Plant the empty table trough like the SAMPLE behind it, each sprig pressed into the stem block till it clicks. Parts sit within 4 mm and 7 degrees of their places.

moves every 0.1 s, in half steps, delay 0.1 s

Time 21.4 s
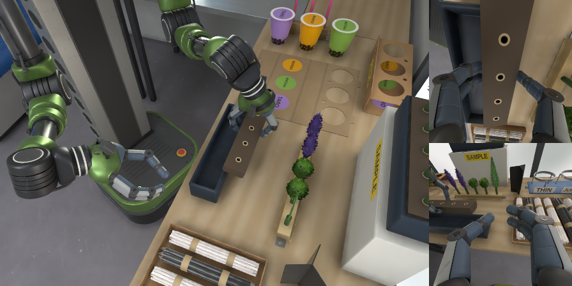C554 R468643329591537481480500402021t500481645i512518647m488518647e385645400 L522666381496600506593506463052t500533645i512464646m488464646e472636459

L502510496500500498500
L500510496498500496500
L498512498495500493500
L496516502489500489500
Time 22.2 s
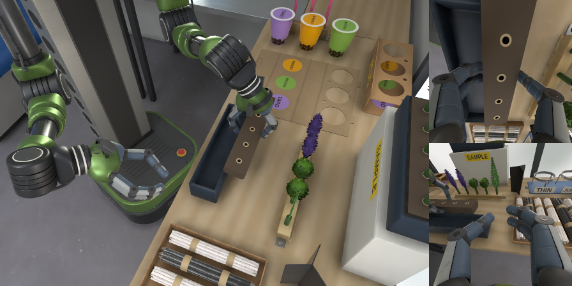C554 R468643329591537481480500402021t500481645i512518647m488518647e385645400 L522666381503600499593497463052t500535645i512465645m488465645e470638462

L498518504
L498518504498500498500
hold
hold
L498494504
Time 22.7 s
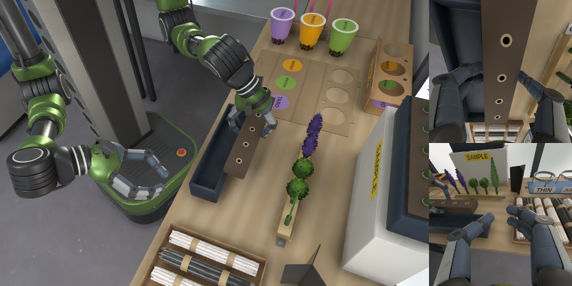C554 R468643329591537481480500402021t500481645i512518647m488518647e385645400 L522666381503600498593496463052t500535645i512465645m488465645e470638463

L498472504
L498458504
L498450502
L498460504
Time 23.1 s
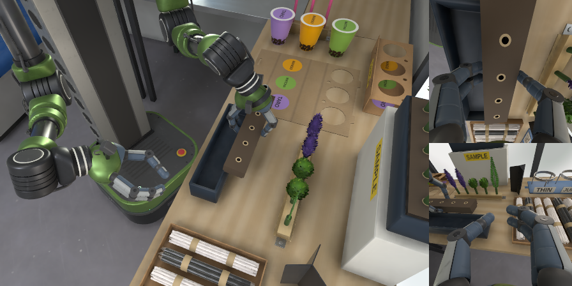C554 R469643329591537481480500402021t500481645i512518647m488518647e385645400 L522662381504600498593496463053t500534645i512464646m488465646e470638462

hold
hold
hold
hold
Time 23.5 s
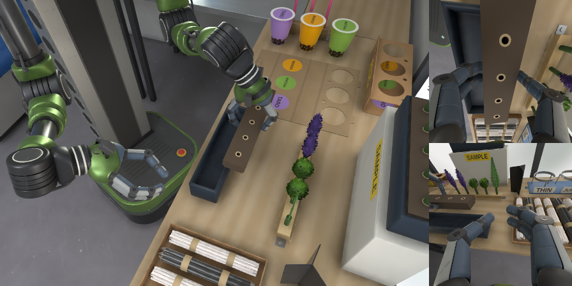C554 R468643329591537481480500402021t500481645i512518647m488518647e385645400 L522659381504600498593495463053t500534645i512464646m488465646e470638461

hold
L498514502498500502500
L496528502495500506500
L498536502495500510500
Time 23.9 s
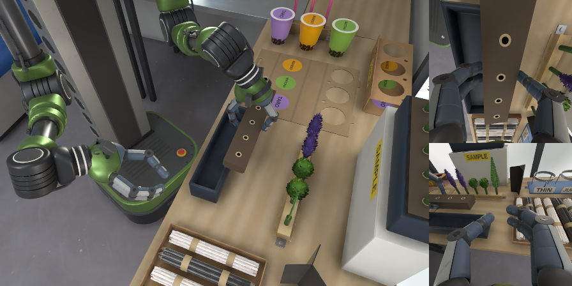C554 R468643329591537481480500402021t500481645i512518647m488518647e385645400 L522661381503600497593496463053t500534645i512464646m488465646e470638462

L500532502497500512500
L502526502497500510500
L502522504
L502516504
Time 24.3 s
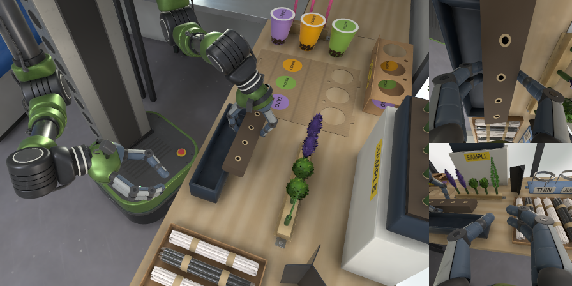C554 R469643329591537481480500402021t500481645i512518647m488518647e385645400 L522665381498600496593500463053t500534645i512464646m488465646e470638463

L504510504
L505510507
L505512507500500496500
L503514506501500490500
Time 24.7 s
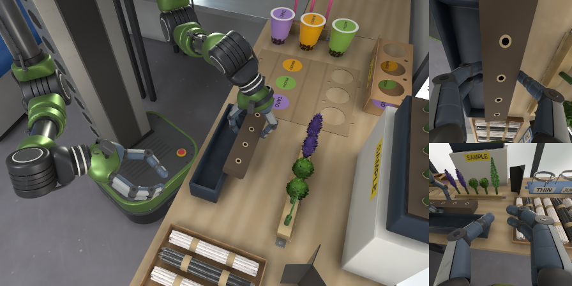C554 R468643329591537481479500402021t500481645i512518647m488518647e385645400 L522666381497600495593501463053t500534645i512464646m488465646e471638463

L499516506502500486500
L495518506502500482500
L493518505502500482500
L495518506502500486500
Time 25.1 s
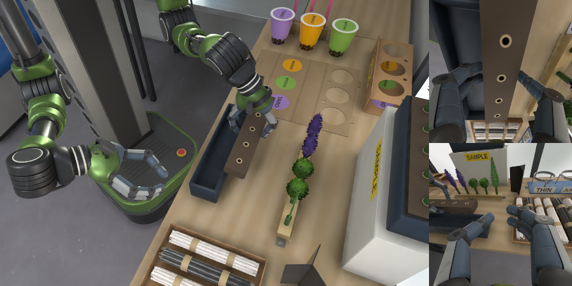C554 R468643329591537481480500402021t500481645i512518647m488518647e385645400 L522666381504600496593495463052t500535645i512465645m488465645e469639464

hold
hold
hold
hold
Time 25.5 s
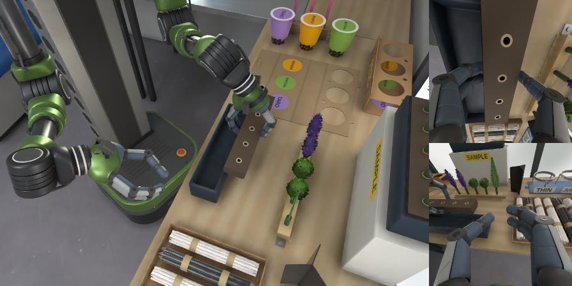C554 R468643329591537481480500402021t500481645i512518647m488518647e385645400 L522666381508600496593491463053t500535645i512465645m488466645e468639464

L500496504
L500472504
L500458504
L500450504
L498462504
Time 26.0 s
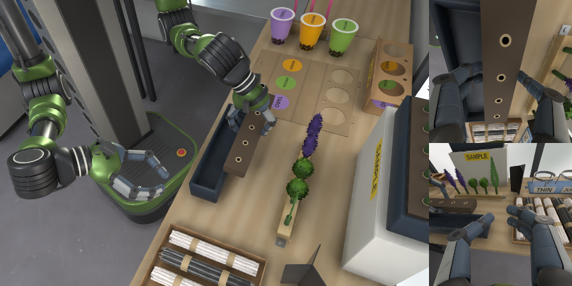C554 R469643329591537481480500402021t500481645i512518647m488518647e385645400 L522661381508600497593491463053t500534645i512464646m488465646e468639463

L498478504
hold
hold
hold
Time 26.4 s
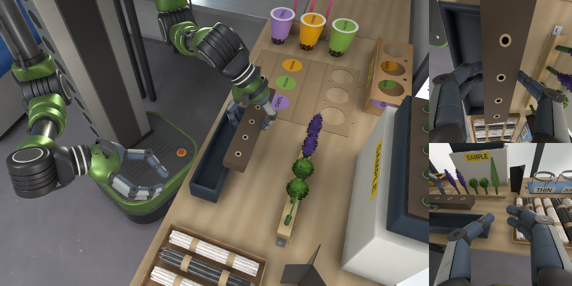C554 R468643329591537481480500402021t500481645i512518647m488518647e385645400 L522659381509600496592491463053t500534645i512464646m488465646e469638463

hold
L500514504504500500500
L500528504506500503500
L500536504510500505500
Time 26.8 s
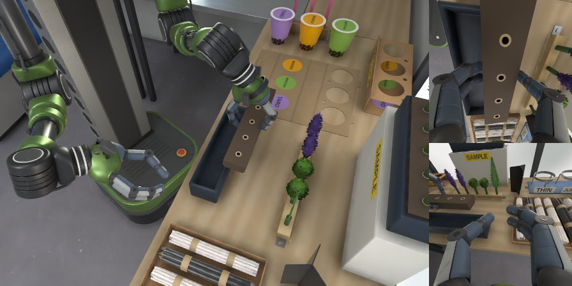C554 R468643329591537481480500402021t500481645i512518647m488518647e385645400 L522661381508600498592491463053t500534645i512464646m488465646e469638463

L500534502509498507500
L500526500507498507500
L500522500
L502514500502500502500
